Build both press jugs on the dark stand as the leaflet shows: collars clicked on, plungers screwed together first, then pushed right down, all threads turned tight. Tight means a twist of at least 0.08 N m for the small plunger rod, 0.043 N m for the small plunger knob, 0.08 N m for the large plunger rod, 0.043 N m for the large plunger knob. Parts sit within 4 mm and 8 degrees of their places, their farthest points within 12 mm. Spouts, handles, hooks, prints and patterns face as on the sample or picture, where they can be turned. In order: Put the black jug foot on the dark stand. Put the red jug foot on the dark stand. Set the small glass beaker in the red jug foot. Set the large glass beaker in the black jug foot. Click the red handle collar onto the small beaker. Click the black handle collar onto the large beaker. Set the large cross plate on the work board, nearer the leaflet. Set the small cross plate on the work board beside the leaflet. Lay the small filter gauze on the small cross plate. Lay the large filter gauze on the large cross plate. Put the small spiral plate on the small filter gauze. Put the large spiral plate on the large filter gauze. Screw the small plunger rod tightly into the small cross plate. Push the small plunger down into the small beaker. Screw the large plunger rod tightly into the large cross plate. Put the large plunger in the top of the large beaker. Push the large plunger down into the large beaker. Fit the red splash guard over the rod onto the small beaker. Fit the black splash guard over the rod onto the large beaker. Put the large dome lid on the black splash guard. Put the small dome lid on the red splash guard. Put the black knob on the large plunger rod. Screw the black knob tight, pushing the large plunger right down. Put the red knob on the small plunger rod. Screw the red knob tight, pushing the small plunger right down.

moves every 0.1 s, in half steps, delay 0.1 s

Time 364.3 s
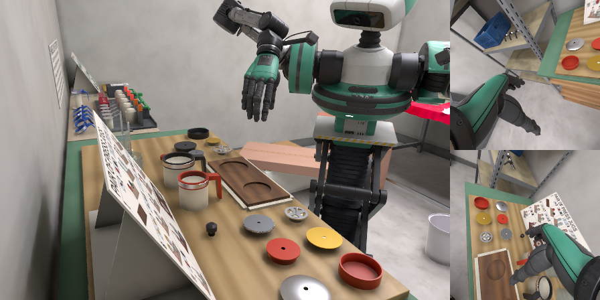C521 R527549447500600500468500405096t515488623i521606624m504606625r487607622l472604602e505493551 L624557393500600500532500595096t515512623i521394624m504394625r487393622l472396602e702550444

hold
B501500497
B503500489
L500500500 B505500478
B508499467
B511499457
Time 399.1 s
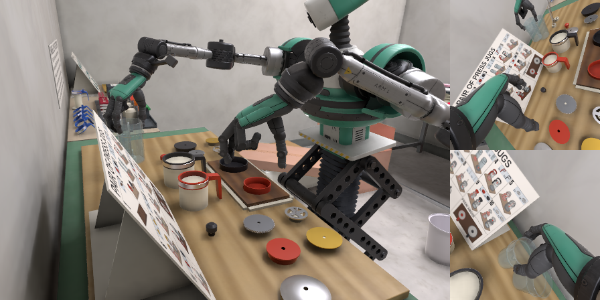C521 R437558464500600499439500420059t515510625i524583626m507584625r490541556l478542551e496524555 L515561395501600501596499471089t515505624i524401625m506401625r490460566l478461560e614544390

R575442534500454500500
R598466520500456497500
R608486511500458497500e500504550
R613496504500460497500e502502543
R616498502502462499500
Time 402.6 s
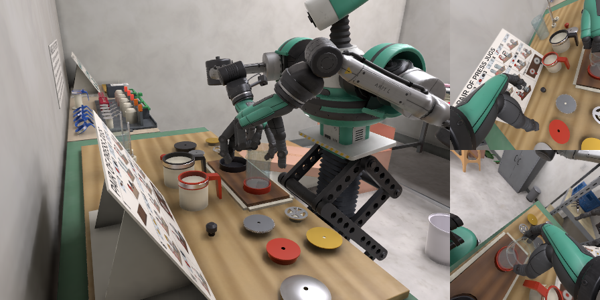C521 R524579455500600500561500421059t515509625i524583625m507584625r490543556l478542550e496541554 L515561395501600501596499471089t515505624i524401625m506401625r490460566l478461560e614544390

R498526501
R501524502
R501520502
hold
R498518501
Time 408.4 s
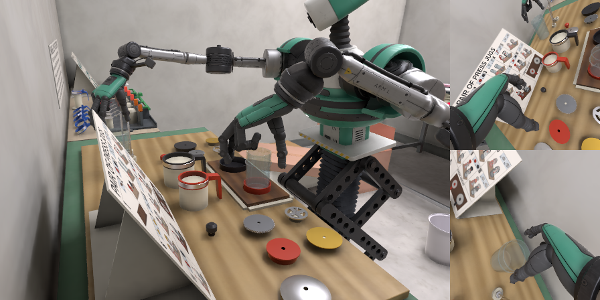C521 R417568485500600499448500415096t515491624i524603625m506603625r490540566l479539559e496531554 L515561395501600501596499471089t515505624i524401625m506401625r490460566l478461560e614544390

R500498500
hold
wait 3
R502514499
R503528500
R501536502
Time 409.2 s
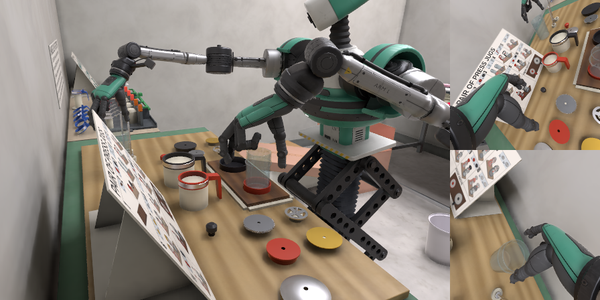C521 R417568485500600499448499415096t515491624i524603625m506603625r490540566l479539559e496531554 L515561395501600501596499471089t515505624i524401625m506401625r490460566l478461560e614544390

R500534500
R502530499
R502526499
R501514502
hold
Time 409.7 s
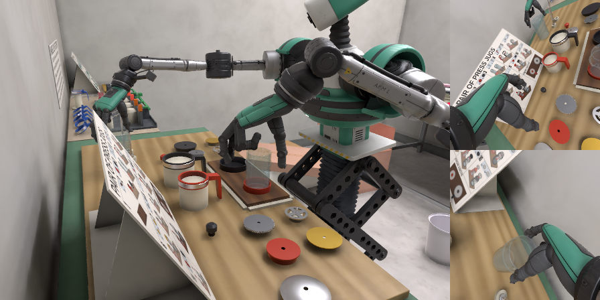C521 R417577485500600499448499415096t515491624i524603625m506603625r490540566l479539559e495536555 L515561395501600501596499471089t515505624i524401625m506401625r490460566l478461560e614544390

hold
R500500500
hold
Rt500504500i500498500m500497500
Rt500506500i500495500m500495500
Rt500506500m500495500
Rt500506500i500496500m500495500
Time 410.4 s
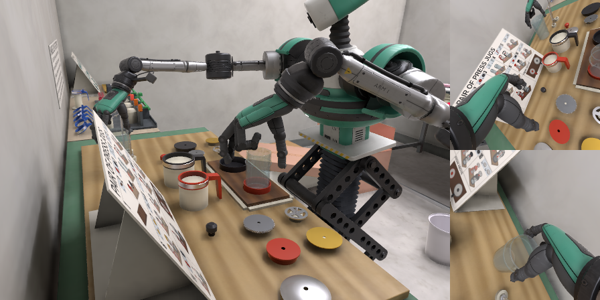C521 R417578485500600499448499415090t515495624i524600626m506600625r490540566l479539559e495536555 L515561395501600501596499471089t515505624i524401625m506401625r490460566l478461560e614544390

Rt500506500i500495500m500495500
Rt500506500i500495500m500495500
Rt500501500i500496500m500495500
Rt500509501
Rt501528500i499489501m500489500r500500498l500501498
Rt502545494i498481500m500481498r500500497l500500497
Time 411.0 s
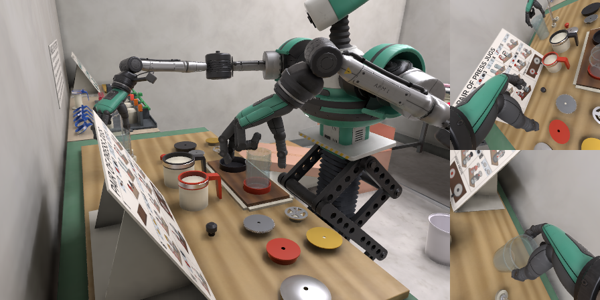C521 R417578485500600499448499415079t515499624i524593625m506593625r490540566l479539559e495536556 L515561395501600501596499471089t515505624i524401625m506401625r490460566l478461560e614544390

Rt503549491i498477500m500477497l501500497
Rr500500497l501501497
Ri498476500m500476497r500500497l501501498
Ri498476499l500500498
Rt502546491i498475499m500475496r500500497l500500498
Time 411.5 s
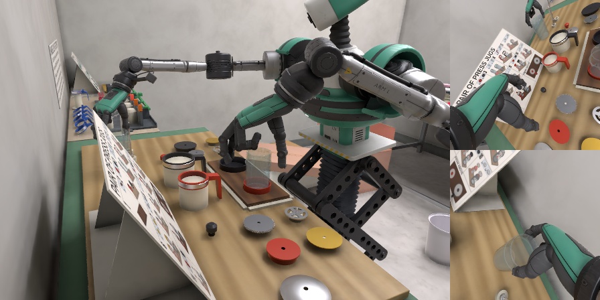C521 R417578485500600499448500415075t516504625i524593626m506594625r491540561l479540555e495536555 L515561395501600501596499471089t515505624i524401625m506401625r490460566l478461560e614544390

R500496500
R500482500
R503464500500498500500r499501498l500501498
R517440502500492500500e500470513
R531422503500486500500e501464526
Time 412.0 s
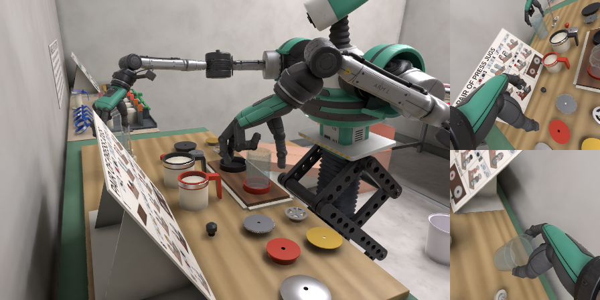C521 R417575485500600500448500415075t515504625i524593626m506594625r490540558l479540553e495535555 L515561395501600501596499471089t515505624i524401625m506401625r490460566l478461560e614544390

R549412506500478500500r500501499l500501499e500466537
R562412506499470498500e501472538
R568410506499466498500e501472533
R570414506500466500500r500501499e502476527
R580426506500466500500e504478536
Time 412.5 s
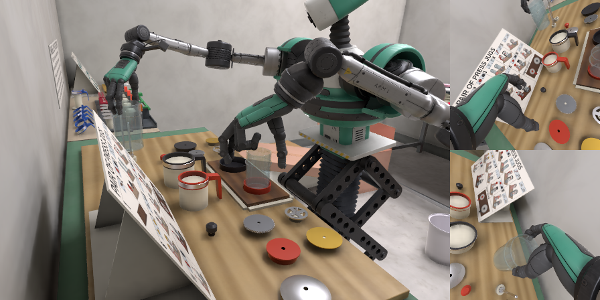C521 R430553486500600499468499405075t515504625i524593626m506594625r490541557l478542551e495526564 L515561395501600501596499471089t515505624i524401625m506401625r490460566l478461560e614544390

R592442507499464498500 Le502494499
R601466509500464497500
R607480510500466497500
R610494510500466497500
R610496510500466500500
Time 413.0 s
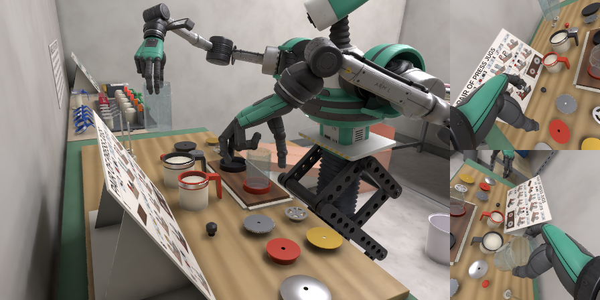C521 R455541488500600500499500400075t515504625i524593626m506594625r490542556l478542551e496524575 L515561395501600501596499471089t515505624i524401625m506401625r490460566l478461560e615543390

R611500509502466499500e508510538
R610504507500466497500e507508530
R606520508500466497500e506516526
R600538508499464498500e506522526
R590558508500466497500
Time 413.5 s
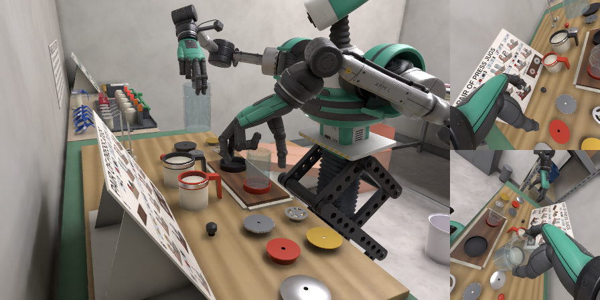C521 R483543490499600500529500404075t515504625i524593626m506594625r490542556l478542551e498528585 L515561395501600501596499471089t515505624i524401625m506401625r490460566l478461560e615543390

R582570507500466497500
R573570507499468498500
R565562506500472500500
R549546503500480500500
R534530503499486498500
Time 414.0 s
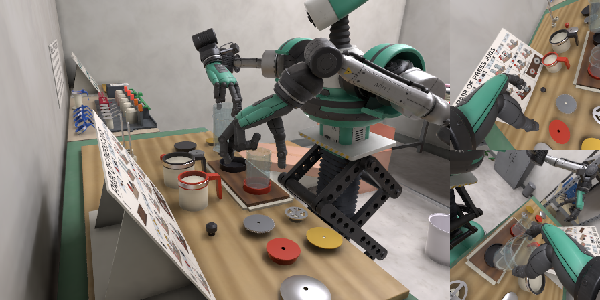C521 R505562492499600500558501418075t515504625i524593626m506594625r490542556l478542551e499537589 L515561395501600501596499471089t515505624i524401625m506401625r490460566l478461560e615543390

R517514502
R506504501
hold
Rt504546490r500501500
R500498500
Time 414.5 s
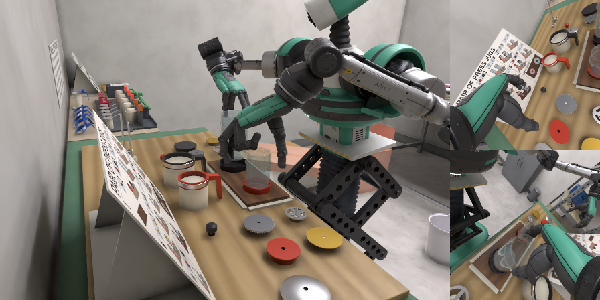C521 R508565492500600499561500421075t515504625i524593626m506594625r490542556l478542551e500538590 L515561395501600501596499471089t515505624i524401625m506401625r490460566l478461560e615543390

R501508502501500502500
R501520502
R501524502
R500524503498500501500
R501518502e503500510
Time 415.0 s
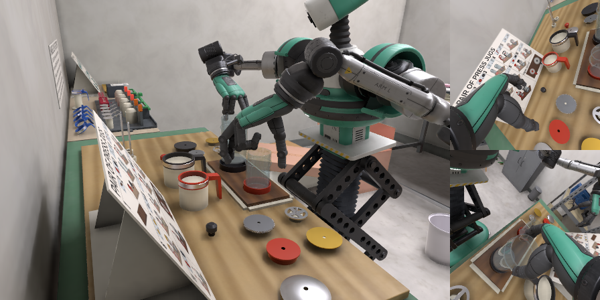C521 R508569493499600500561501421075t516503625i524593626m506594625r490543556l478542551e500540590 L515561395501600501596499471089t515505624i524401625m506401625r490460566l478461560e615543390

R501514502
hold
R500504500
hold
hold
R500514500
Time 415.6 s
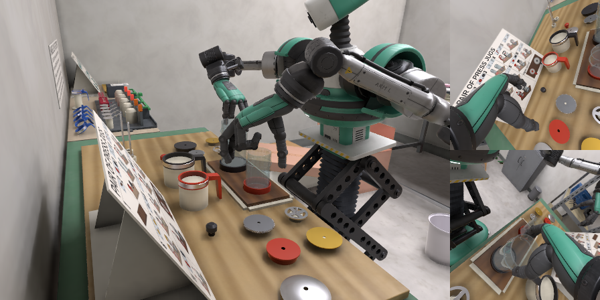C521 R508571493499600499561500421075t516503624i524593625m506594625r490543556l478542551e500540591 L515561395501600501596499471089t515505624i524401625m506401625r490460566l478461560e615543390

R500524500
R501526502
R501524502
R500522500
R500518500
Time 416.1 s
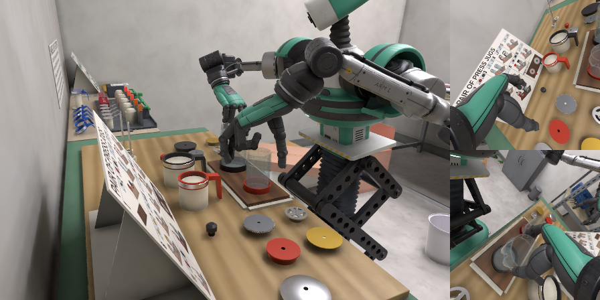C521 R508575493499600499561500421075t516503624i524593625m506593625r490543556l478542551e501541592 L515561395501600501596499471089t515505624i524401625m506401625r490460566l478461560e615543390

R498518501
R498518501
Rt503547491i498477500m499477497
hold
R498516501
R498508501
R498500501
R498500501
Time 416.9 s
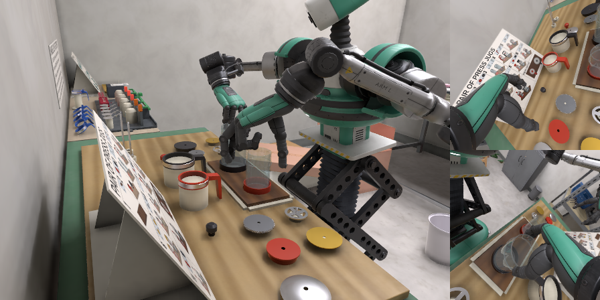C521 R509576493498600499561500421075t515503624i524592626m506593625r490543556l478542551e501542591 L515561395501600501596499471089t515505624i524401625m506401625r490460566l478461560e615543390

hold
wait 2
Rt502536496i499483500m500482498
Rt500512500i500494500m500494500
Rt500499500i500501500m500501500
Rt500499500i500501500m500501500
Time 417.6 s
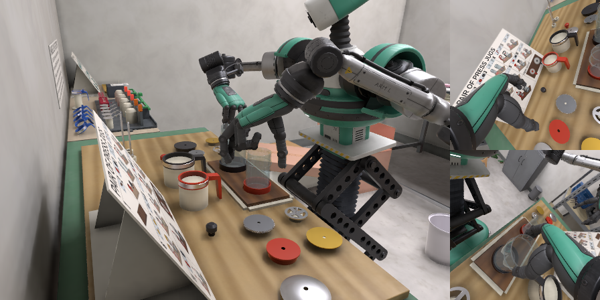C521 R508575493499600499561500421076t515502624i524593625m506594625r490543556l478542551e500542591 L515561395501600501596499471089t515505624i524401625m506401625r490460566l478461560e615543390

Rt500499500i500502500m500501500
Rt500499500i500502500m500502500
Rt500495499i500505500m500505500r500499501l500499501
Rt500489499i499507500m500511500r500498504
Rl500498505
Rt500495500i500505499m501504500r500499507l500499504
